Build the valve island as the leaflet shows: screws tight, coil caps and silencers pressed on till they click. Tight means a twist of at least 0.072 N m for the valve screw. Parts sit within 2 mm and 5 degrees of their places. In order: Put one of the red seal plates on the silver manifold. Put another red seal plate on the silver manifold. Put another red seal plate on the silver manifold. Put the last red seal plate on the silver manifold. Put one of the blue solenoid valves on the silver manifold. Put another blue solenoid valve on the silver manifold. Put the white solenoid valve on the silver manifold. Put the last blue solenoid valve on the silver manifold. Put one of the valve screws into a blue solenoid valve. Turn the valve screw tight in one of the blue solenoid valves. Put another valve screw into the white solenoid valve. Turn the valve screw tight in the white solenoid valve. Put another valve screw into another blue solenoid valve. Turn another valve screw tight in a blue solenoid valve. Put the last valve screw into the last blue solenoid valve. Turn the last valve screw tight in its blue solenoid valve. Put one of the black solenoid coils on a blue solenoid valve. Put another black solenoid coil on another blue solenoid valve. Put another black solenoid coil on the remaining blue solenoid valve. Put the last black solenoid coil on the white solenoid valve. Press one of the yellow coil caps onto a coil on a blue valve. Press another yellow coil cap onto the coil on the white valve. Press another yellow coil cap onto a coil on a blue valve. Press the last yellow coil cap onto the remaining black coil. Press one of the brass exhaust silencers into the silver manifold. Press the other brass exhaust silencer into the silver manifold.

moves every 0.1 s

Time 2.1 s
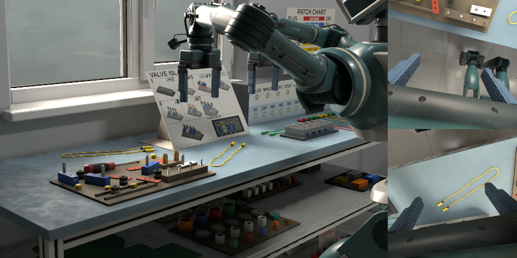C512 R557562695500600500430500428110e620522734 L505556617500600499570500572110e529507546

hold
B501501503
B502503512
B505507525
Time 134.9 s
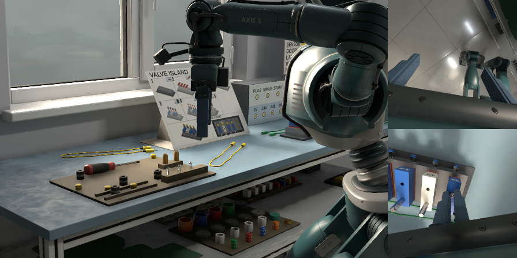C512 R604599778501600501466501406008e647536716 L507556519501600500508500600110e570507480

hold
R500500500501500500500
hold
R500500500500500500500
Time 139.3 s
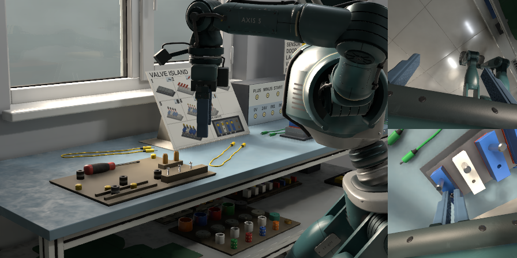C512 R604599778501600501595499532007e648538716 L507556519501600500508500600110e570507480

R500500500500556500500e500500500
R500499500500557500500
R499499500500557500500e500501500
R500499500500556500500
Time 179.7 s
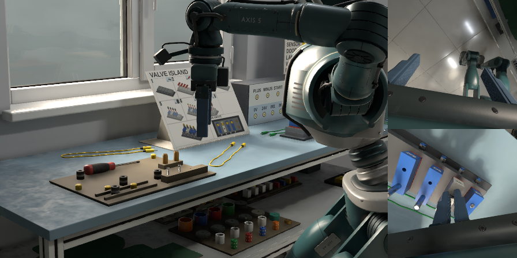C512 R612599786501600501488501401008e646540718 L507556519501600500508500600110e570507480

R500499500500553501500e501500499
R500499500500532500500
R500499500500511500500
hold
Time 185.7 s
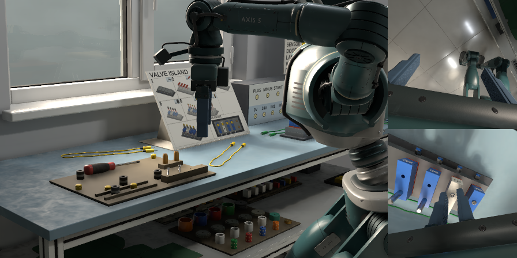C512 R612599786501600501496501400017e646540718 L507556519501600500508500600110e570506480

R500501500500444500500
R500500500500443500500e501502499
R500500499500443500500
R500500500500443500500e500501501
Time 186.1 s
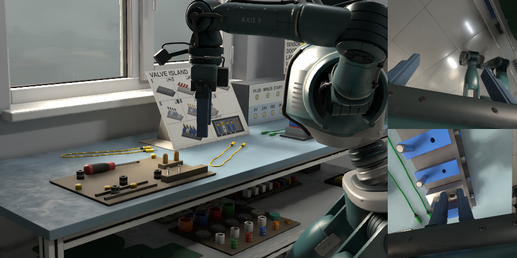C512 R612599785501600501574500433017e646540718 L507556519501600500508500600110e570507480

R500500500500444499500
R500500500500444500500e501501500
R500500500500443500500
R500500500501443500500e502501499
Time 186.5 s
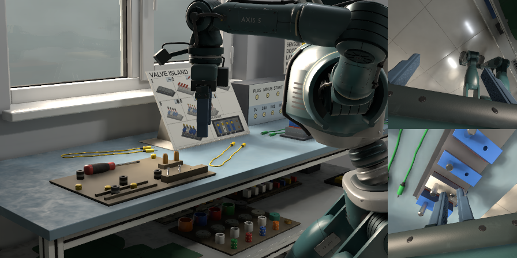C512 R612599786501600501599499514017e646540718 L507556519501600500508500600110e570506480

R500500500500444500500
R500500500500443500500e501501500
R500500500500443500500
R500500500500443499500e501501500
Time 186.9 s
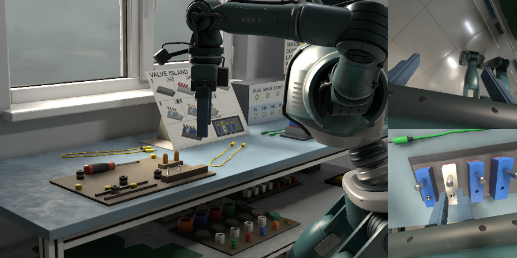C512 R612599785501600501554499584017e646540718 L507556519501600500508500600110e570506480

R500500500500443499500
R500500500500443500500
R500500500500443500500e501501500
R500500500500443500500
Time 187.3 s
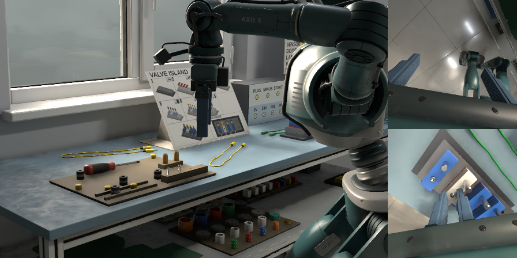C512 R612599785501600501469499595017e646540718 L507556519501600500508500600110e570506480

R500500500500443500500e500501501
R501500500500443499500
R500500500500444500500e501501500
R500500500500443500500
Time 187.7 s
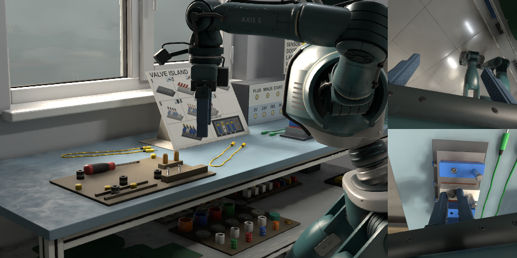C512 R612599785500600501407500538017e646541718 L507556519501600500508500600110e570506480

R500500500500452499483e501501500
R500500500500492499500
R500500500500534500500
R500500501500553501500e501501500
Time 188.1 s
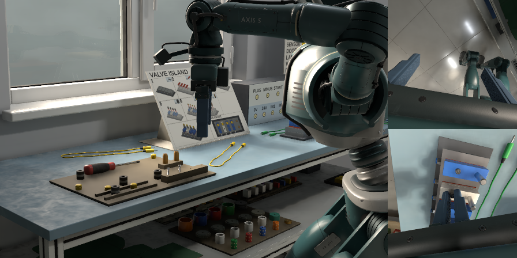C512 R612599785501600502406500534008e646540718 L506556519501600500508500600110e570506480

R500500500500557501500
R500500500500558500500e501501500
R501500500500557500500
R501500500500556500500e501501500
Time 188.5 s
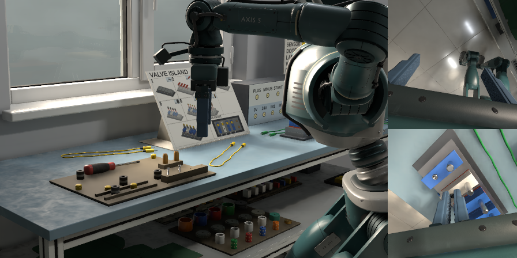C512 R612599786501600501476499597008e646540718 L506556519501600500508500600110e570506480

R501500500500556500500
R501499500500557500500e500500501
R501499500500557500500
R501499500500557500500e501500499
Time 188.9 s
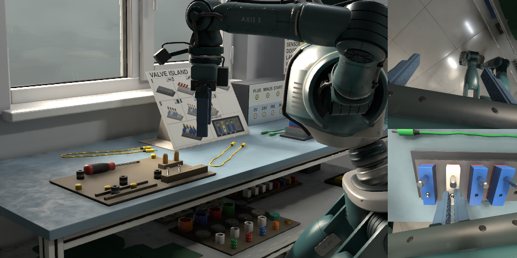C512 R612599786501600501550499587008e646540718 L506556519501600500508500600110e570506480

R501499499500557500500
R501499499500557500500e502501499
R500499499500557500500
R500499499500557500500
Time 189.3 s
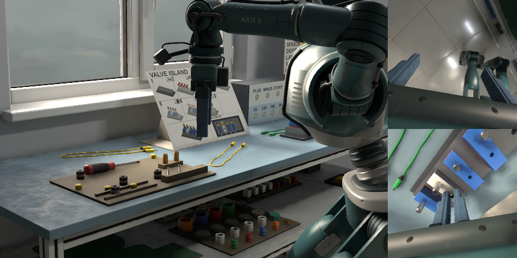C512 R612599786501600502598499518008e646541718 L507556519501600500508500600110e570507480

R500499499500557501500e500499501
R500499499500557501500e500503501
R500499499500557500500
R500499499500557500500e501501500
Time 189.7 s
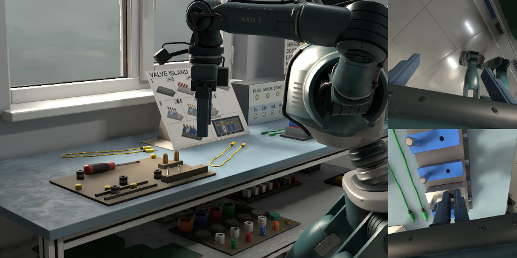C512 R612599786501600502569500427008e646540718 L507556519501600500508500600110e570506480

R500499499500557501500
R500499499500556501500
R500499500500557501500e500501501
R499499500500557501500
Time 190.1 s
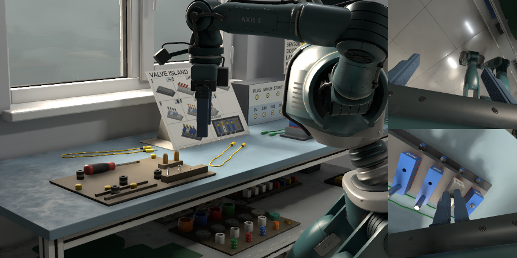C512 R612599786501600502488502401008e646540718 L507556519501600500508500600110e570506480

R499499500500552501500
R500499500500532500500e499500502
R500499500500512500500
hold
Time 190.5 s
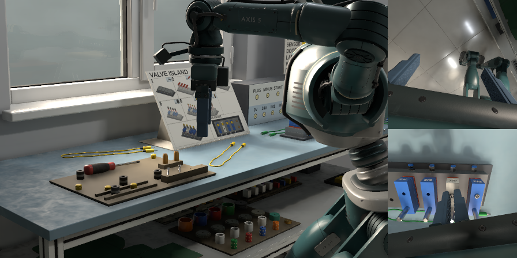C512 R612599785501600502450502413008e646540718 L507556519501600500508500600110e570506480

hold
R499499500500475500510
R499499500500451500509e500500500
R500499500500444500500
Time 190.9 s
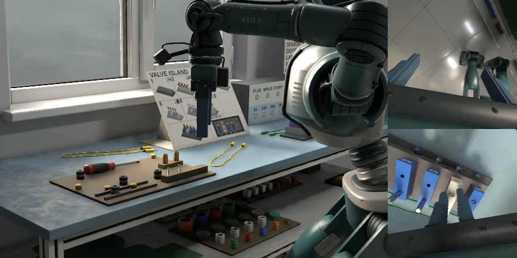C512 R612599785501600502495502400017e646540718 L507557519501600500508500600110e570507480

R501500500500443500500e500502501
R501500500500442499500
R500500500500443499500e500501500
R499500500500443500500
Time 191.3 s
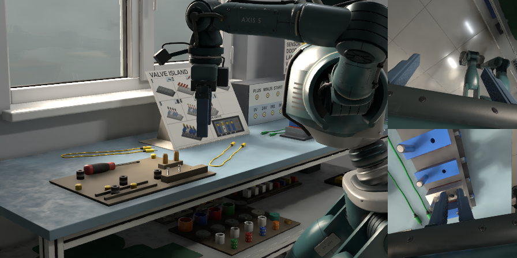C512 R612599785501600501574500433017e646540718 L507557519501600500508500600110e570507480

R500500500500444500500
R500500500500443499500e500501501
R500500500500443500500
R500501500500443500500
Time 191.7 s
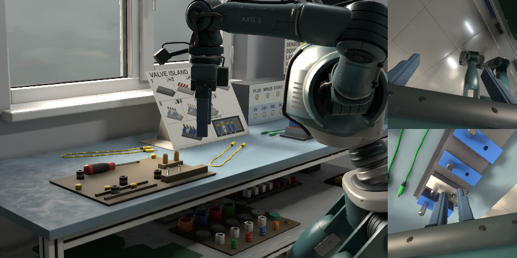C512 R612599786501600501599499513017e646540718 L506556519501600500508500600110e570506480

R501501500500443500500e501501499
R500500500500443500500
R500499500500444500500e500501501
R500499500500443500500
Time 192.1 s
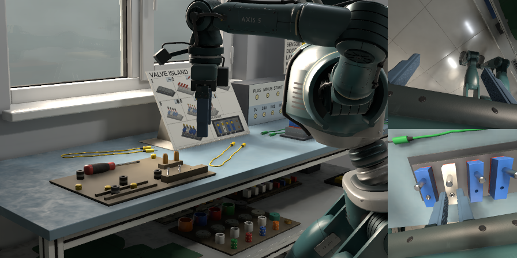C512 R612599785501600501554499584017e646541718 L507556519501600500508500600110e570506480

R500500500500443500500e500501501
R500501500500443499500
R499500500500443500500e500501500
R500500500500443500500
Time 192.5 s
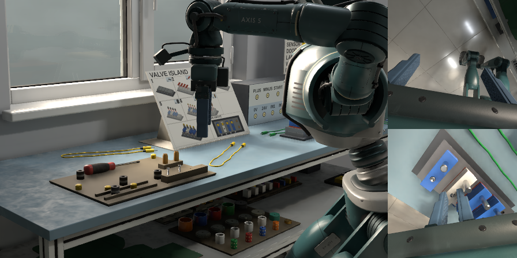C512 R612599785501600501469499595017e646541718 L507557519501600500508500600110e570507480

R500500500500443500500e501501499
R500500500500444500500
R500500500500443500500e501501500
R500500500500443499500
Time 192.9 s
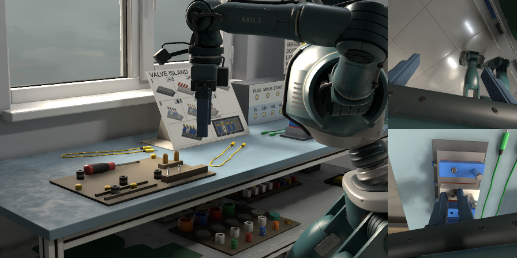C512 R612599785501600501407500538017e646541718 L507556519501600500508500600110e570506480

R500500500500451500483
R500500500500492500500e500501501
R501500500500535500500
R500500500500553500500e500501501
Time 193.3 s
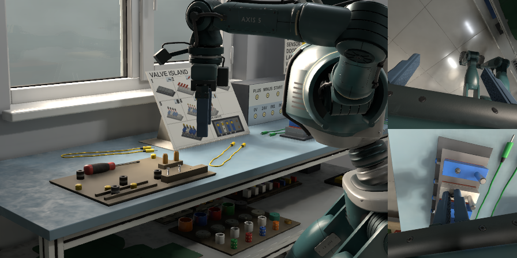C512 R612599786501600501410500544008e646540718 L507556519501600500508500600110e570506480

R500500500500556500500
R500500500500558500500e501501500
R500500500500557500500
R500500500500557501500e501501499
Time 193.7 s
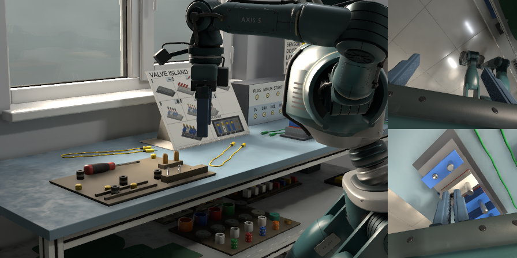C512 R612599786501600501465499594007e646540718 L507556519501600500508500600110e570506480

R500500500500557501500
R500500500500557500500e501501500
R500500500500557500500
R500500500500557500500e501500499
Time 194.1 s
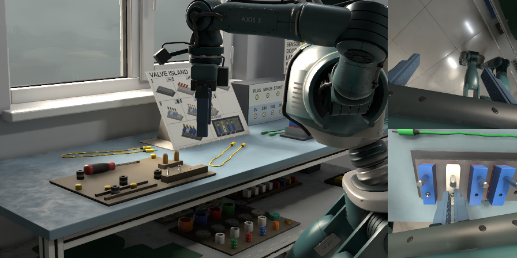C512 R612599786501600501559499581007e646541718 L507556519501600500508500600110e570506480

R500500500500557500500
R500500500500557500500e501501500
R500500500500557500500
R500500500500557500500e500500500
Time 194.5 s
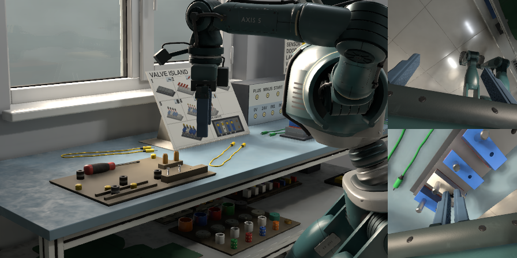C512 R612599786501600501600499507007e646540718 L507556519501600500508500600110e570506480

R500500500500557501500
R500500500500557501500e501501499
R500500500500557500500
R500500500500557500500e500501501
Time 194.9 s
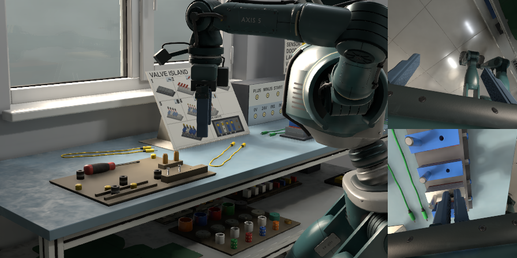C512 R612599786501600501569500427007e646540718 L507556519501600500508500600110e570507480

R500500500500556500500
R500499500500556501500e501500499
R500499500500558501500
R500499500500557500500e501501499
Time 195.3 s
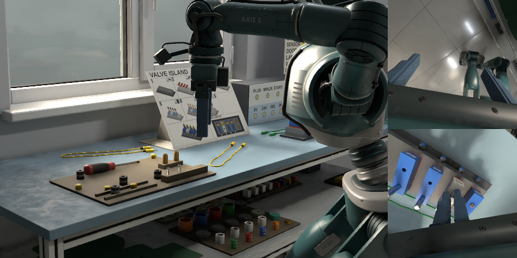C512 R612599786501600501488501401007e646540718 L507556519501600500508500600110e570506480

R500499500500552500500
R500499500500532500500
R500499500500511500500
hold
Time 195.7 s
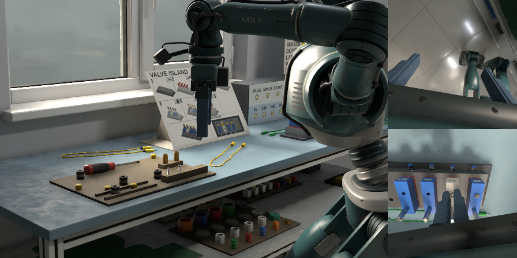C512 R612599786501600501451501413007e646540718 L507556519501600500508500600110e570506480

hold
R500499500500475500510
R500499500500450500500e501502499
R500500500500443500500
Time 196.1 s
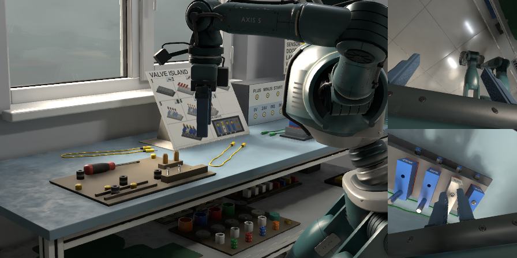C512 R612599785500600501497501400017e646540718 L507556519501600500508500600110e570506480

R500501500500442499500e500502501
R500501500501443499500
R499500500500442500500
R500500500500442500500e500501501
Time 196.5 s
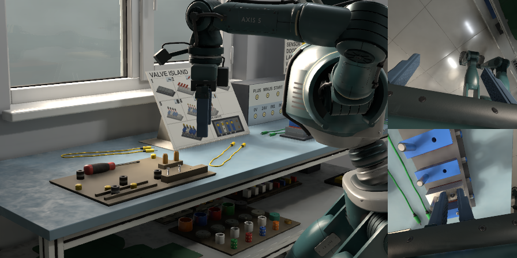C512 R612599786501600501575500434017e646540718 L507556519501600500508500600110e570506480

R500500500500443500500
R501500500500442500500e501501499
R500500500500441500500
R500500500500442500500e500501501
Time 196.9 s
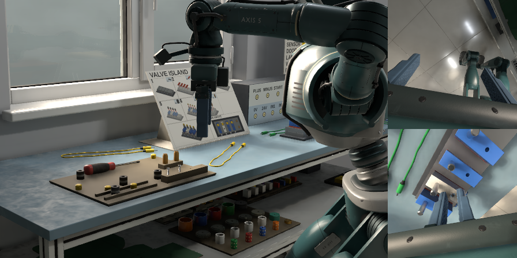C512 R612599786501600501598499517017e646540718 L507556519501600500508500600110e570507480

R500500500500442499500
R500500500500442500500e501502499
R500500500500442500500
R500500500500443500500
